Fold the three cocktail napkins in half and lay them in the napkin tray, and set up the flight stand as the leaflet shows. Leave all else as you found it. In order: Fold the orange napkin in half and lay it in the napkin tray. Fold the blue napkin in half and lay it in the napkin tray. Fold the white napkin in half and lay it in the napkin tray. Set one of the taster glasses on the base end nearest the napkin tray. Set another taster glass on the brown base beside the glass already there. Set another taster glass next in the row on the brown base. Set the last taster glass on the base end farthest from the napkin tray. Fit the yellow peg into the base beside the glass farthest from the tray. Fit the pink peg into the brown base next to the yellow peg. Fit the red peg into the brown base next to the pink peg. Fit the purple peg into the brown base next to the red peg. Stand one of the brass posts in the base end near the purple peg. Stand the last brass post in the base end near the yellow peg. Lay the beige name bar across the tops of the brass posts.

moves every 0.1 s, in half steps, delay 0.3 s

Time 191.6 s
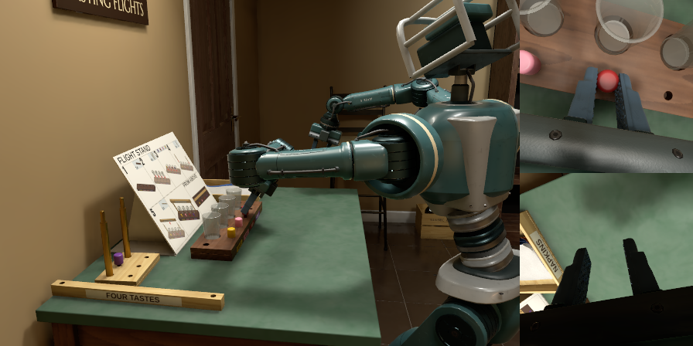C514 R548587652470595508592531475035e635524624 L483606569447584510519499598020e490553492

hold
hold
hold
hold
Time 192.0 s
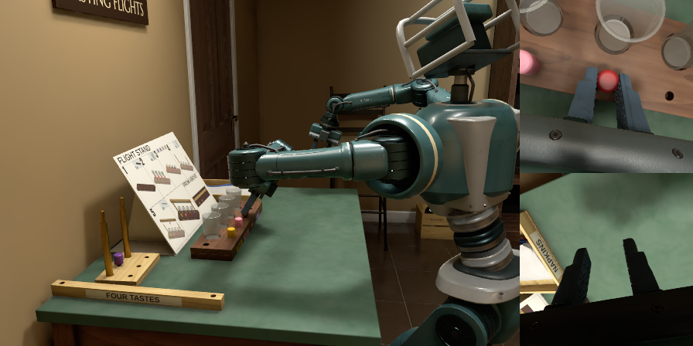C514 R548587652470595508592531475035e635524624 L483607569448585510519500598020e490553493

L501498498
L501504498
L501510498
L501516498
L501520498
L501520498
L501518498
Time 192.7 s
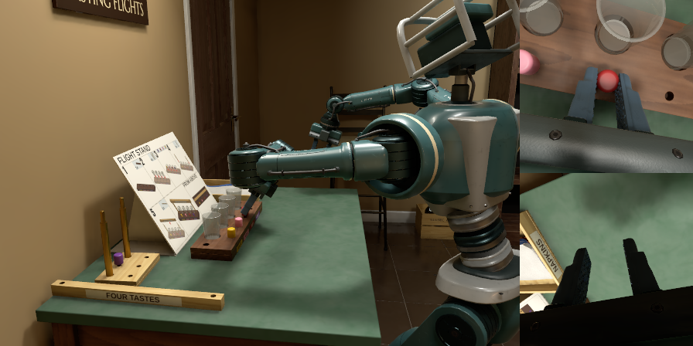C514 R548587651470595508592531475035e635524624 L483607569447584511519499598020e490553492

L501520498
L501524498
L501526498
L501528498
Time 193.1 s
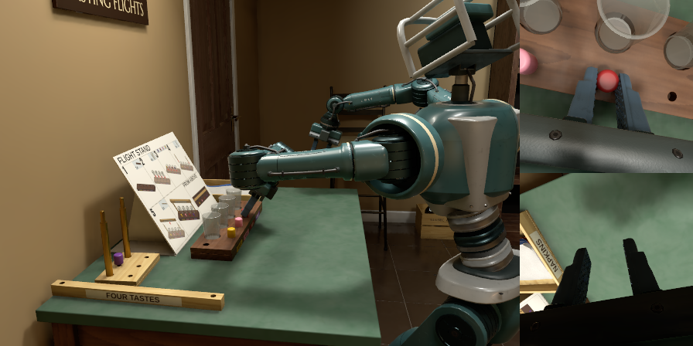C514 R548587651470595508592531475035e635524624 L483608569447584511519499598020e490554493

hold
L501530498
hold
hold
hold
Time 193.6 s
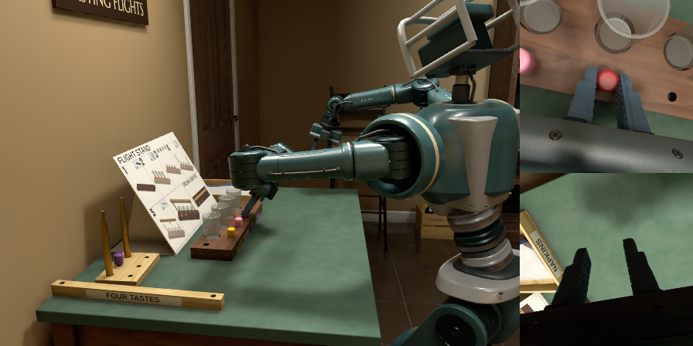C514 R548587651470595508592531475035e635524624 L483608569446583511518499598020e490555493

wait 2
L500510500499500497500
L501516498499500494500
L501514498497500493500
L501510498
L501504498
L501500498
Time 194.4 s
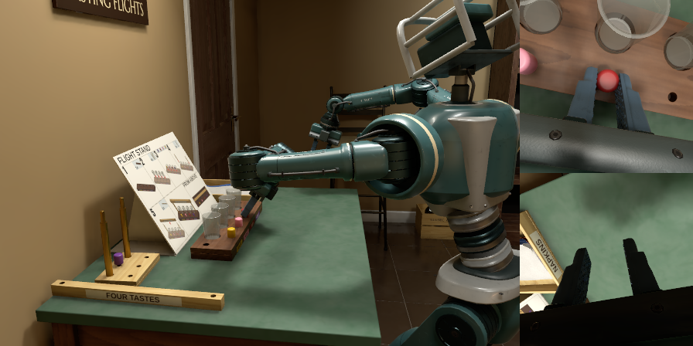C514 R548587651470595508592531475035e635524624 L483608569446584511518499598020e490555493

hold
hold
L503498499
L503496499
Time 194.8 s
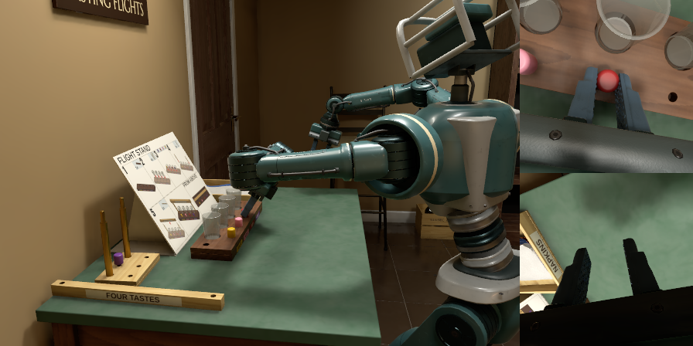C514 R548587652470595508592531475035e635524624 L482608569448585510519500598020e490555493

hold
hold
L500500500
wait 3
L500500500500500500506
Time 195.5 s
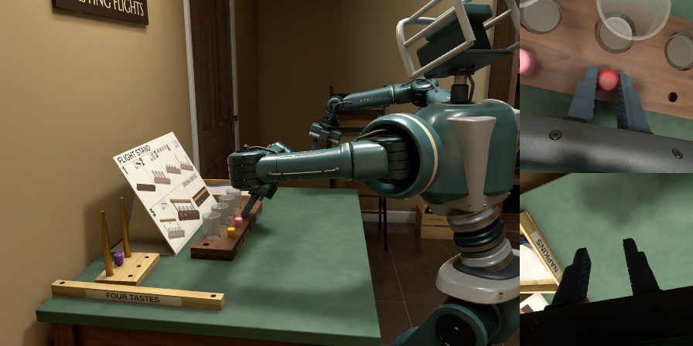C514 R548587652470595508592531475035e635524624 L482608569448585510518500598020e490554493

hold
L500500500500500500514
hold
hold
hold
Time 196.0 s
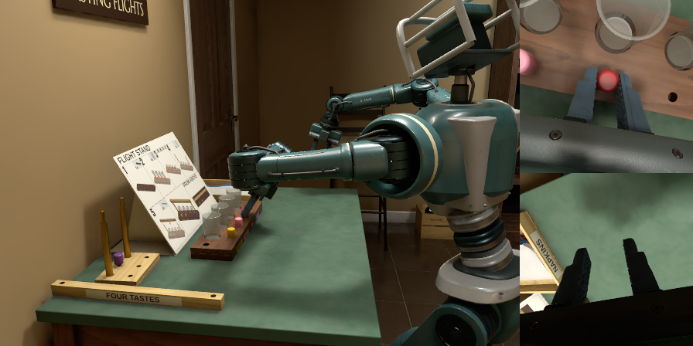C514 R548587652470595508592531475035e635524624 L482608569448585510518500598021e490555493

L506492499500500500503
L517474496
L525458494500500500503
L528452494
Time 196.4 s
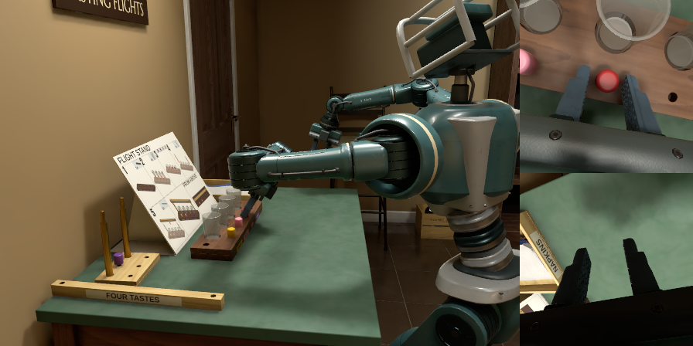C514 R548587652470595508592531475035e635524624 L483608569448585510518500598037e490554493

L525460494
L514478497
hold
hold
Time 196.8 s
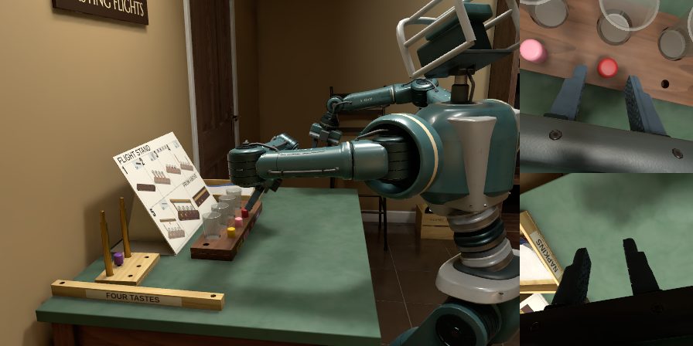C514 R548587652470595508592531475035e635524624 L487600568448585510518500598040e490551493

L487498461
L476496421
L469494398e494492393
L471494399e501486392
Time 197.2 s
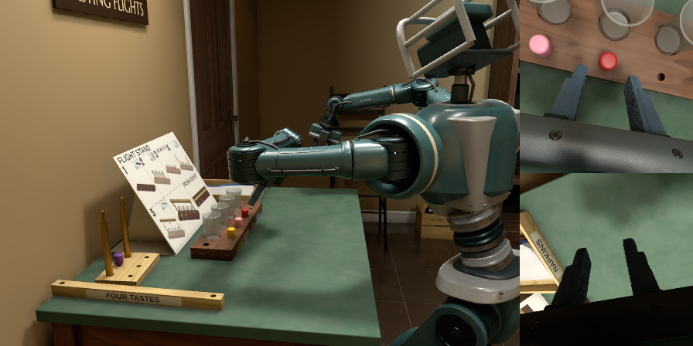C514 R548587652470595508592531475035e635524624 L488598567448585510518500598040e489551490

L472494402
L472494402500500500500
L470490401
L471494399
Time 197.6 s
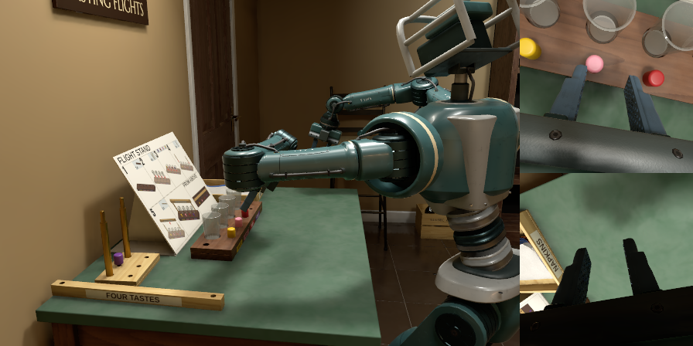C514 R548587651470595508592531475035e635524624 L483597547448585510519500598040e489549467

L472494402
L470494405
L453498421
L435502438
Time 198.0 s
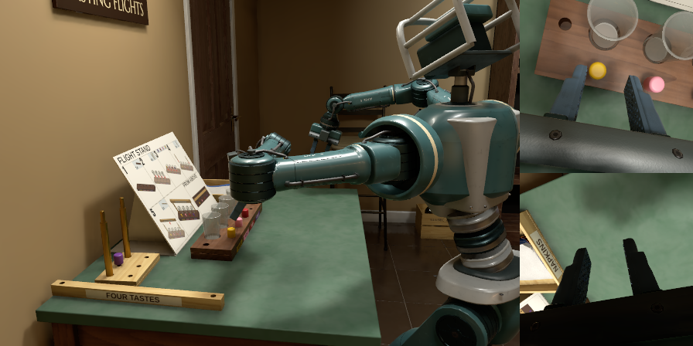C514 R548587652470595508592531475035e635524624 L477595526448585510519500598040e497548444

L425504451
L425504453
L426504452
L426504449
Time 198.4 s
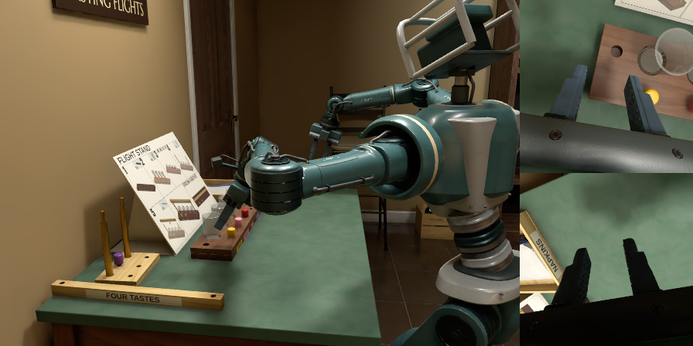C514 R548587651470595508592531475035e635524624 L468595512448585510519500598040e504547432

L426504449501500503500
L424504455
L418506472
L412510494
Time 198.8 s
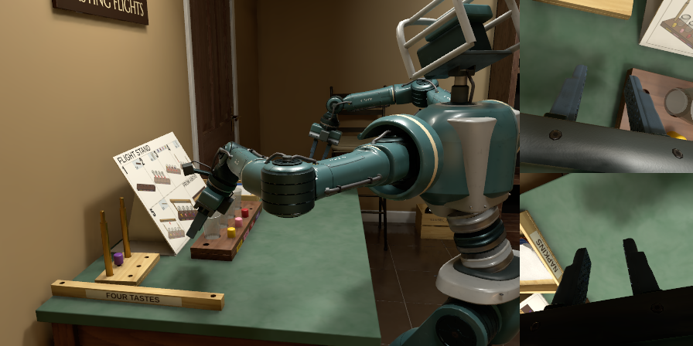C514 R548587652470595508592531475035e635524624 L451596500448585510519500598040e509546426

L409512506
L408512508
L408512508
L415512508e463504555
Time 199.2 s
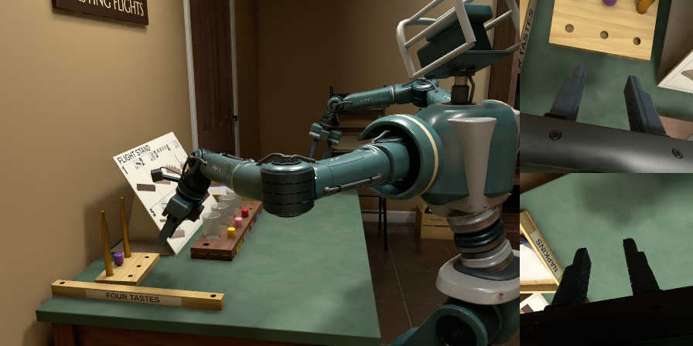C514 R548587652470595508592531475035e635524624 L433598495448585510519500598040e505547431

L445508505e475500536
L479502503e490496515
hold
hold
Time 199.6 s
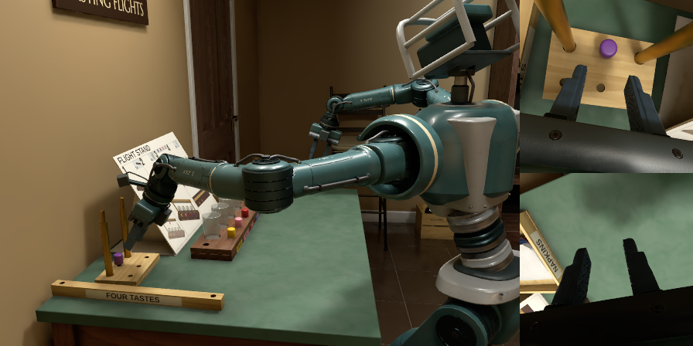C514 R548587652470595508592531475035e635524624 L417600496448585509519501598040e499549440

hold
hold
L487524501501498498497
L476546504501498498496
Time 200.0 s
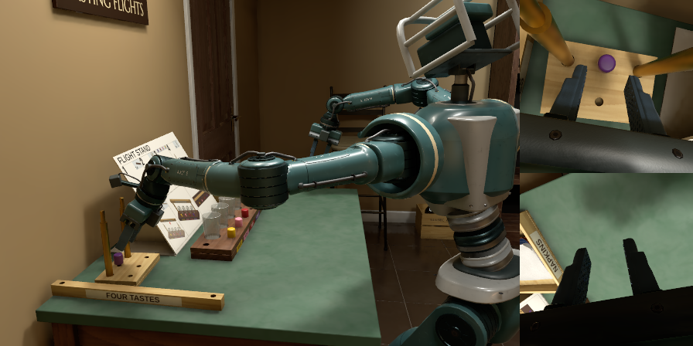C514 R548587652470595508592531475035e635524624 L414600497448585510519501598040e498548442

L475546506
L483530504
L487520501
L489518503
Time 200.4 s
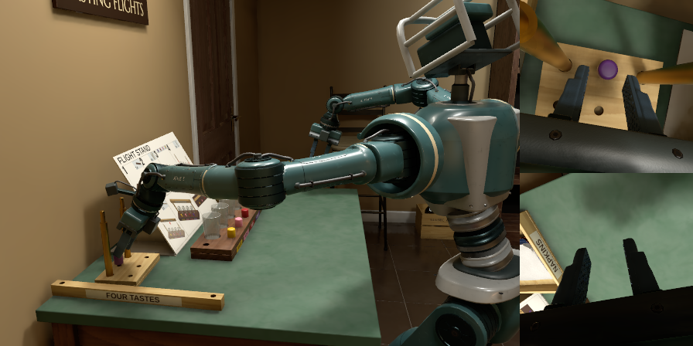C514 R548587652470595508592531475035e635524624 L411606497448585509518500598036e497549445

L492512502
L497504501500500500497
hold
hold
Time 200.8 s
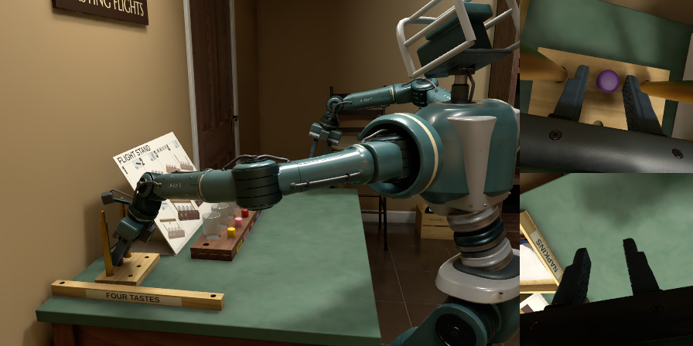C514 R548587652470595508592531475035e635524624 L408611498448585509518500598036e495551448

hold
hold
L500500500500500500467
hold
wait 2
